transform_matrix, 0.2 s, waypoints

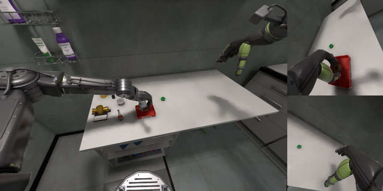R 474 -365 306, 0 0 -100, 100 0 0, 96, tips 15 -12 123, 21 106 124, 4 106 125, -13 107 122, -28 104 102. L 465 -19 50, 0 0 -100, -63 77 0, 24, tips 15 -26 124, 24 -65 125, 6 -65 126, -10 -43 56, -22 -42 51. Camera 104 -4 494, 72 -1 -69, -2 -100 0
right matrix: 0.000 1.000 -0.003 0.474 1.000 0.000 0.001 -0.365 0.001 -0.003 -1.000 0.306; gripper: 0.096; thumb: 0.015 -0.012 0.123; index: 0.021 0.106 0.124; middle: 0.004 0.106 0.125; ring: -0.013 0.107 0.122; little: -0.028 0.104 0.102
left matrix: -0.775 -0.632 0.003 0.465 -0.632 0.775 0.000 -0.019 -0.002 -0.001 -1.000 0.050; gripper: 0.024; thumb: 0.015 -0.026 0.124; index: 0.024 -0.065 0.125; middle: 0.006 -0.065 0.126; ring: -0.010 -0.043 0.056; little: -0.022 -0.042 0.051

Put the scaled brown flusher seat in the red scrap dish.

right matrix: 0.000 1.000 -0.003 0.474 1.000 0.000 0.000 -0.365 0.000 -0.003 -1.000 0.306
left matrix: -0.775 -0.632 0.003 0.465 -0.632 0.775 0.001 -0.018 -0.003 -0.001 -1.000 0.032; gripper: 0.009; thumb: 0.017 -0.039 0.121; index: 0.023 -0.059 0.123; middle: 0.006 -0.059 0.123; little: -0.021 -0.042 0.051
